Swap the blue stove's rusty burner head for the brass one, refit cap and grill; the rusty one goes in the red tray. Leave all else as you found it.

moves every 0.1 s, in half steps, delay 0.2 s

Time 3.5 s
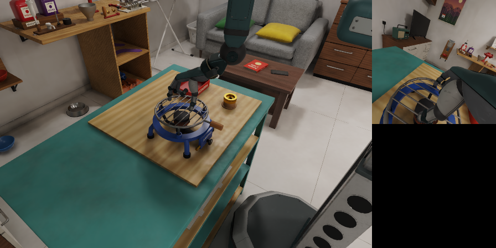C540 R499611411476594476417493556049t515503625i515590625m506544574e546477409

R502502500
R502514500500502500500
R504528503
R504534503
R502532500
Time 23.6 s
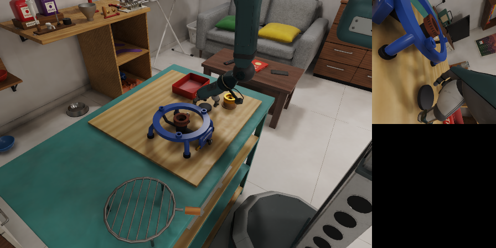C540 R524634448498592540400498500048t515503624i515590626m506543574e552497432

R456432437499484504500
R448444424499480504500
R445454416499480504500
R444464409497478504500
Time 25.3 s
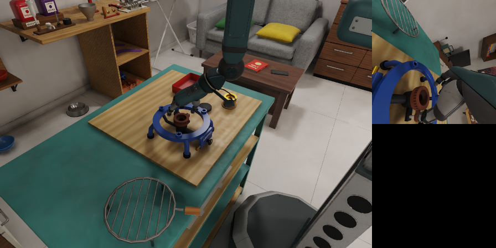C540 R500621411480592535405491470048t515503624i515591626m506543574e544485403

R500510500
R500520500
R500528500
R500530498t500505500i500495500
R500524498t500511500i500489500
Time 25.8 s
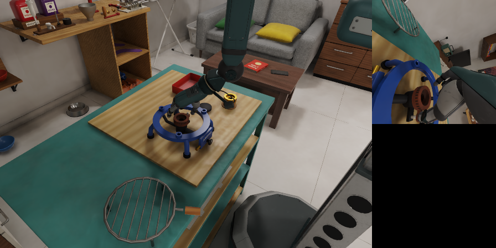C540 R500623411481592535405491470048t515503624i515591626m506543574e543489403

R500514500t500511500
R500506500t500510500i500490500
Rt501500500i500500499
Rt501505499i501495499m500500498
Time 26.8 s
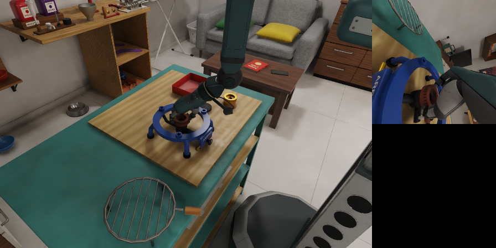C540 R500628411481592535405492470032t515514624i516578625m506543569e543493403

R502450502
R501444508500502500500m500500497
R500450530500508500500
R498462554500512500500
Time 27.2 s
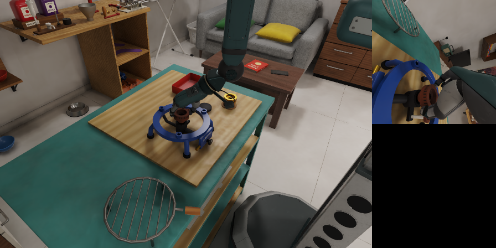C540 R500617412481592535405491471032t516514625i516578625m506543566e544484404

R501472579500518500500t500520497m500501498
R505480596500520500500
R508486604500522500500
R507490606500522500500
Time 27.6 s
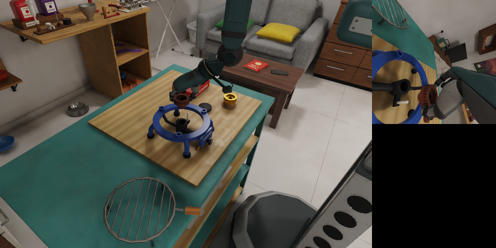C540 R500612426485592537402491482032t515514625i516578625m506544564e547478413

R509494606500522500500
R514498605500522500500
R516500605500520500500
R518502605502520500500
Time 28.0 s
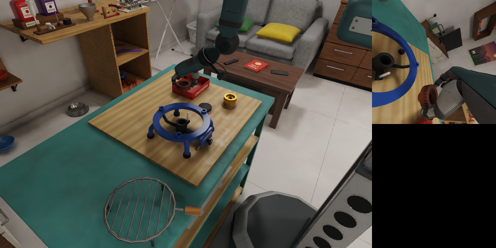C540 R502611448491592538400491498032t515514625i516578625m506544563e551478426

R520504606502520500500
R522510602500520500500
R522514602500518500500
R523518598502518500500
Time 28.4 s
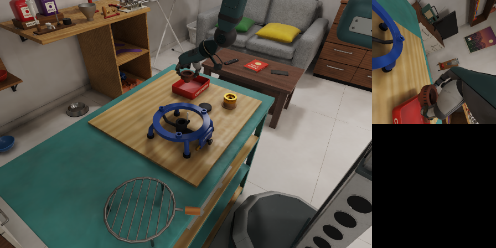C540 R507613473498592539401491514032t515514625i516578625m506544563e556481437

R521524584500514500500
R517528567500512500500
R512528542t502520497m500501499
R507526519502504500500
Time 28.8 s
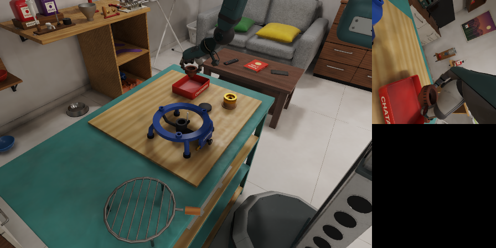C540 R510618488502592539403492524032t515514625i516578625m506544563e561488445

R503522506
R502518500500500500500
R500510500
hold
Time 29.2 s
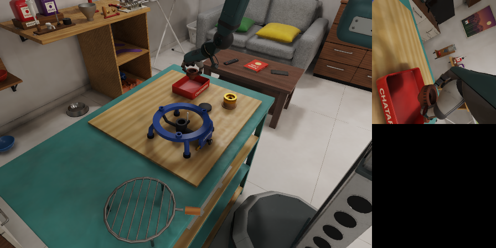C540 R511623491502592540404491525033t515514625i516578625m506545562e562493447

hold
hold
R499500496502498500500
R497506492502496498500
R497514492502496498500
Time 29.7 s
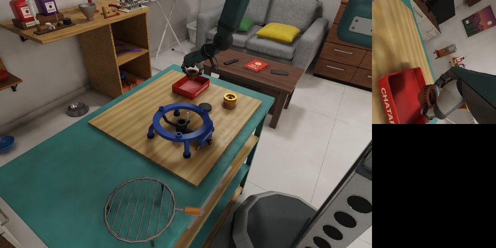C540 R511624491502592540404491525033t516514625i516578625m506545562e562494447

R499524494502496498500
R500534498
R500540500
R500536500
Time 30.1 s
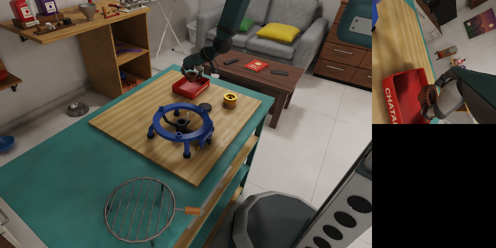C540 R510628489502591541403492522033t516514625i516578625m506545562e562499446

R500530498t501516498i501486498
R500518498t500505500i500495500
R500506500t500499500i500501500
R500500500t500497500i500503500
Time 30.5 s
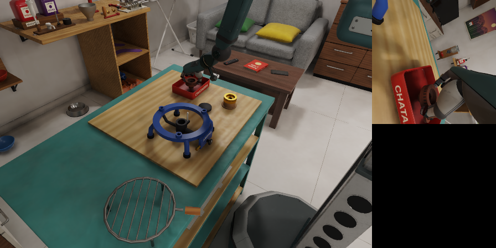C540 R510636489502591541403492522033t516514625i516578626m506545562e562506445

Rt500495500i500505500
Rt500492500i500508500m500499505
Rt500495500m500499506
Ri500503500m500500506
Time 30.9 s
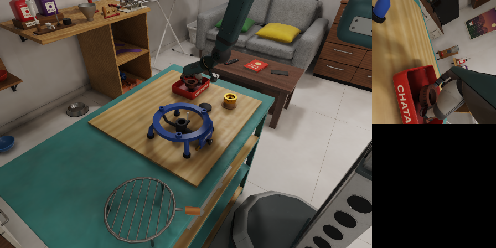C540 R510636489502591541403492522040t516509625i516583626m506545563e562506445

Rm500500506
R500498500t499501500i499500500m500499505
R500484500m500499504
R500468500t500498500i500503500
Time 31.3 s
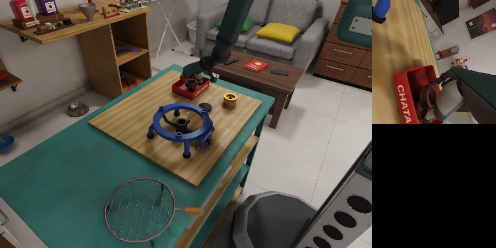C540 R510636489502591541403492522045t516505625i516587626m506544571e562506445

R500474500
R502486500m500500501
R505486497
R511478491
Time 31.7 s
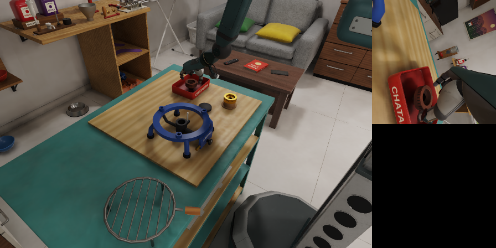C540 R510631489502591541403492522047t515504625i515590626m506544574e562501446

R534468476
R556462461502498498500
R572466447
R581474443502498498500
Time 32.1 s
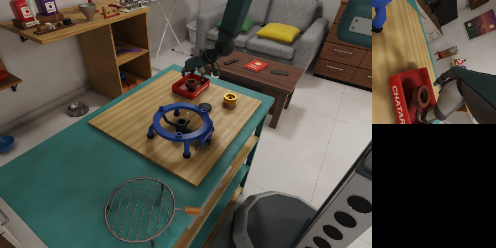C540 R515626486502591542403492522048t515504625i515590626m506544574e562492446

R585484439502498498500
R587490439503498496500
R587496439
R585502441502500498500
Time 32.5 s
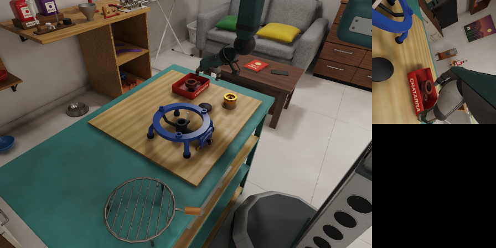C540 R532621473502590544402493520048t515504625i516590626m506544574e562485446

R574514448502498498500
R558522458
R538528475500500498500
R520530489500500498500
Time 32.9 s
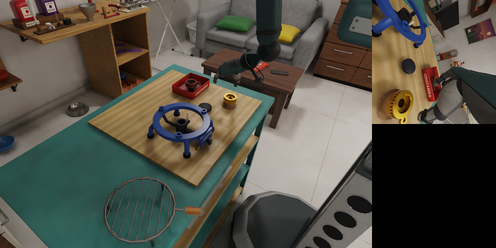C540 R549622461503589545402494519048t515504625i516590626m506544574e562489447

R506526497
R502520500
R500510500
R500504500
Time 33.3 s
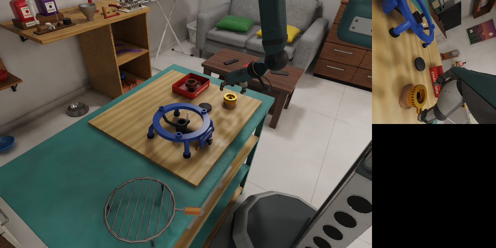C540 R553628458504589545402495518048t515504625i516590626m506544574e562495447

hold
hold
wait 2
R496510499
R496522497500498500500
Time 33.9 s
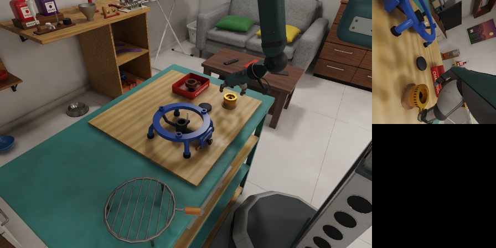C540 R553629458504589545402495519048t515504625i516590626m506544574e562496447

R498528498
R498530500t500504500i500496500
R500524500t500510500i500490500
R500514498t500510500i500490500
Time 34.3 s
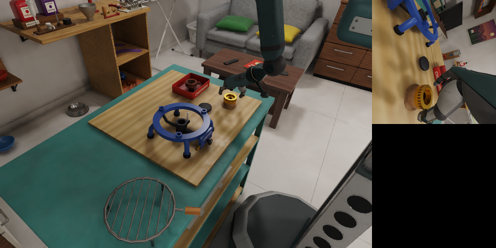C540 R552634458504589546402495518047t515504625i516589626m506544574e562501447

R500506500t500509500i500490500
Rt500498500i500500499
Rt500502499i500496499m500500499
Rt501508499i501492499m500500497
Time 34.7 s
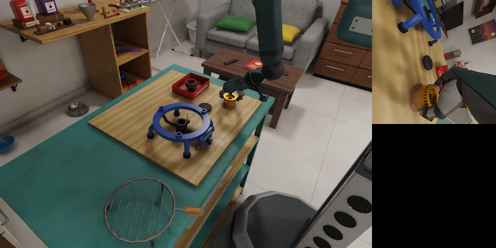C540 R552636458504589546402495518035t515512625i515581626m506544574e562503447

Rt501511499i501489499
Rm500500497
Rt500513499i500487499m500500497
R500500500496504501500t500511499i500489499m500500497
R500500502492510503500t500509499i500491499m500500497
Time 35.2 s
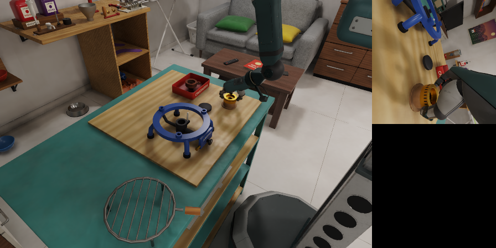C540 R552636458504589546402495518033t515513624i516579625m506544571e562503447

R500498502485514504500t501508499i501492499m500500497
R499498504483518504500t501507499i501493499m500500497
R499498504481520505500t501507500m500500497
R499498504481520505500i501494500m500501498
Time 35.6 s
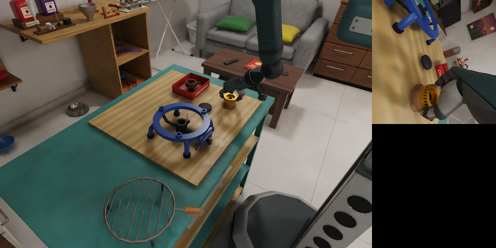C540 R552636458505592538404495526033t515513624i515579625m506544567e563501447

R499498504483522508500t501507500
R501498504483522508500
R501500504483524508500t501506500m500500501
R501500504482524510500i500494499
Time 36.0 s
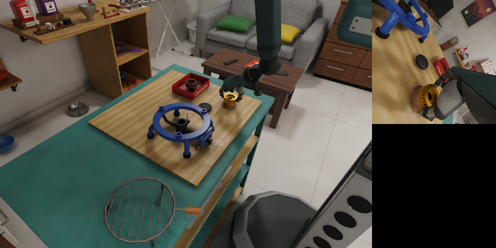C540 R552636458505597524409494542034t515513625i516579625m506545564e564499449

R501500504484524510500
R502500502484524512500
R502500502484526512500
R502500502486524512500
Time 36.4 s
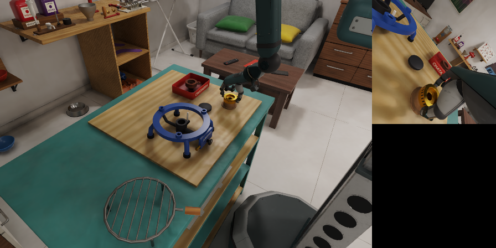C540 R552636459502599512419495558034t515512625i515579625m506544565e565498450

R502500502488520511500
R502500502493514507500t501505500i500496500
Rt500501500i500499500
Rt500499500i500501500
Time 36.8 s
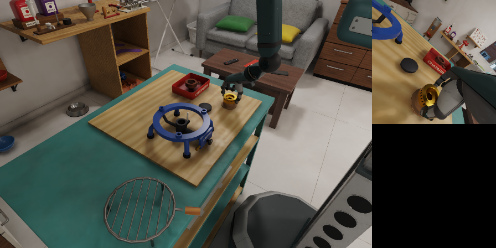C540 R552636459495600502430495571034t515512625i515579625m506544565e566498451

R500500500500500500500t500497500i500503500
Ri500502500
hold
Rt500500499i500501500m500499503
Rt500501500m500499506
Ri500501500m500500506
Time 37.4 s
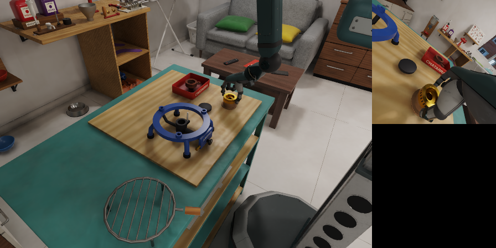C540 R552636459494600502431495572038t515510625i515582625m506544565e566498451

Ri500501500m500500505
Rm500500503
Rt500504500i500495500m500500502
hold
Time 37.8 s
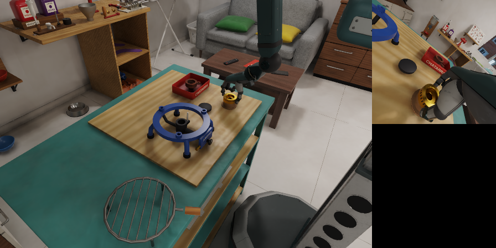C540 R552636459494600502431495572038t515510625i515583625m506544572e566498451

Ri500495500m500500501
Rt500501500i500498500
Rt501507499i501493499m500500498
Rt501512499i501488499m500500497
Rt501513499i501487499m500500497
Rt501514498i501486498m500500497
R502496500m500500497
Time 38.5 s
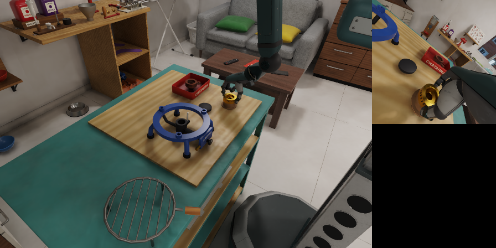C540 R552636459494600502431495572033t515513625i515578625m506544571e566498451

R502482500m500500497
R498466498m500500497
R493454495500498500500
R482446487500494500500m500500497
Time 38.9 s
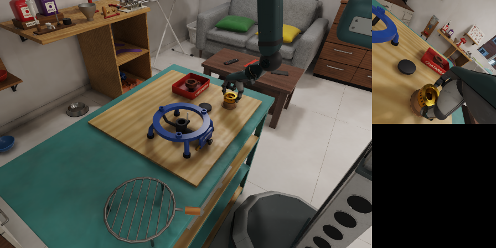C540 R552632459494600502431495572033t515513624i515578625m506544568e566495451

R461446472500488500500
R441450457500480500500m500500497
R431458446500476500500
R423464441500476500500
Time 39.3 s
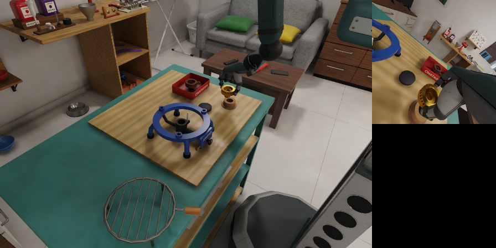C540 R543620452494600501423494564033t515513624i515578625m506544564e562483445

R424470437500476500500m500501499
R423474433500476500500
R425480431500476500500
R425482429500476500500
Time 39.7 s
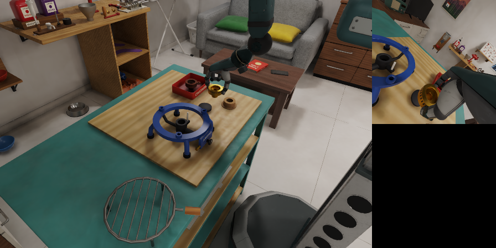C540 R527614439494600500413495549033t515513624i515578625m506545563e554476432

R425486427500476500500
R426490425500478500500
R430498424500478500500
R434504426500480502500
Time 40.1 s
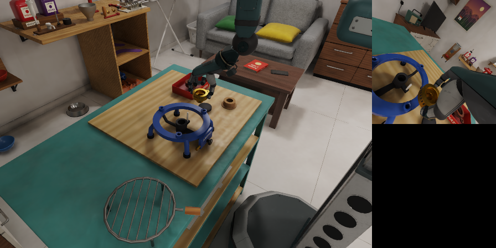C540 R511612424494600499406495533033t515513624i515578625m506545563e549473418

R444514438500484502500
R460522454500488500500
R478526473
R490526486
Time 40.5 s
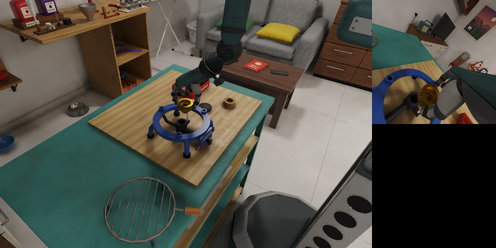C540 R501615413494600499403495523033t515513624i515578625m506545563e546477408

R499522496500500502500
R500518498
hold
R500502500
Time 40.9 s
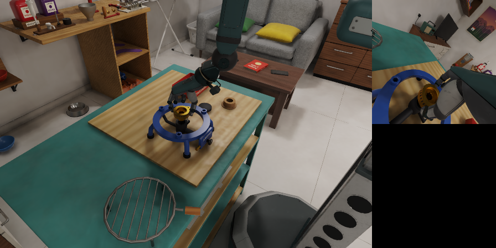C540 R500621411494600498403494522033t515513624i515578625m506545563e545483407

Rt500514498
hold
hold
R500504502
R501512504
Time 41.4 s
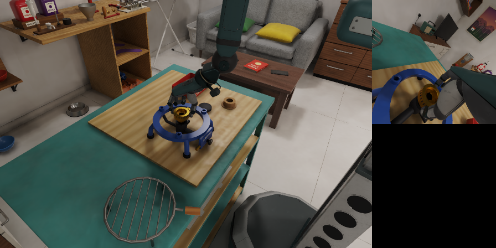C540 R500621411494600498403494522033t515513624i515578625m506545563e544483407

R501518504
R502520502
R500518500
R502518500t500511499i501490499
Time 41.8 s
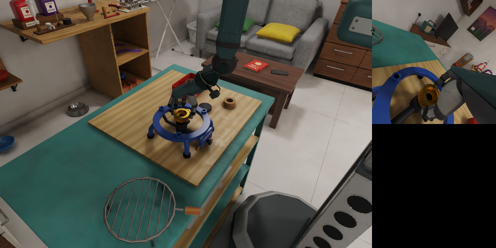C540 R500624412494600499403494522033t515513624i515578625m506545563e544487408

R500512500t500504500i500497500
R500506500t500499500i500501500
Rt500497500i500503500
Rt500495500i500505500
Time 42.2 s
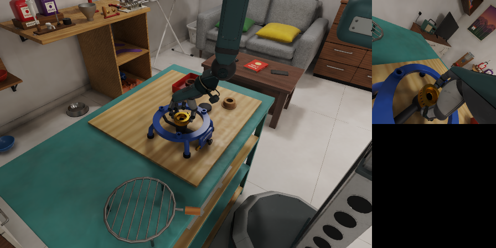C540 R499628412494600499403494522034t514512624i515579625m506545563e544490408

Rt500489500i500512500m500499505
Rt500493500i500509500m500498507
Rt501496500m500498507
Rt501500500m500500506
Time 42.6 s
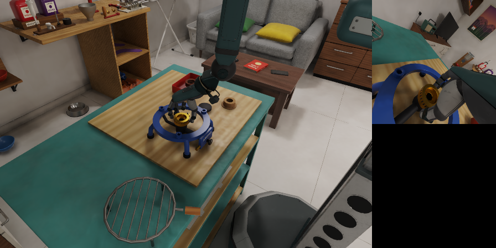C540 R500628412494600499403494522046t514504624i515588626m506544565e544490408

R500496500m500501505
R500482500
R502466502
R507456511504496499500
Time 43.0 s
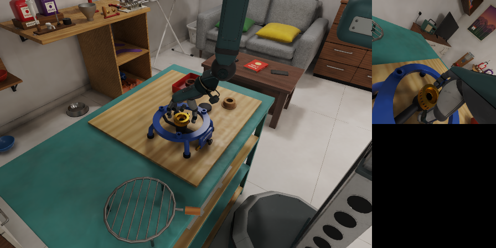C540 R500627412494600499403494522049t515503624i515590625m506543573e544488408

R516456527510494499500
R531468551516492498500
R545484571523490497500
R553502584527490498500
